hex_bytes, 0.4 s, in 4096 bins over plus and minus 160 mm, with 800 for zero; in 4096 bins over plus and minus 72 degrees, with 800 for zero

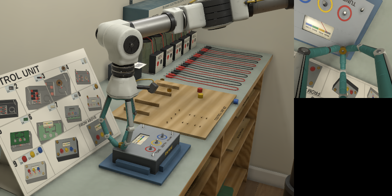R -47 549 1012, 0 100 -1, -52 0 -86, 13, tips 0 -14 199, 11 8 199, -11 6 199. Base. Camera 616, 2 37 93, 100 -5 0

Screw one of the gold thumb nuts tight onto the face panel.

8008057F88067F9255E298007B680381E8188047C3818804800800800
